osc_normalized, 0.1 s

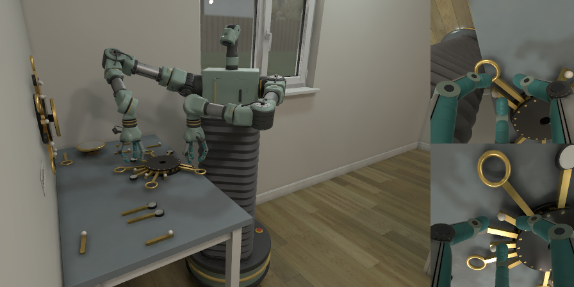R 362 -403 922, 0 0 -100, -68 74 0, 42, tips 0 -29 147, 25 15 146, -25 14 146. L 340 -133 929, -1 -1 -100, 87 -49 -1, 34, tips 0 25 147, 21 -12 146, -22 -12 147. Base. Camera 1403 99 1404, -93 -12 -35, -13 99 1

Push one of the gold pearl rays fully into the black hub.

[0.001, -0.004, -0.002, 0.000, 0.000, 0.000, 0.41, 0.000, 0.000, 0.000, 0.000, 0.000, 0.000, 0.000, 0.000, 0.000, 0.001, -0.002, -0.001, 0.000, 0.000, 0.000, 0.52, 0.000, 0.000, 0.000, 0.000, 0.000, 0.000, 0.000, 0.000, 0.000, 0.000, 0.022, -0.023]
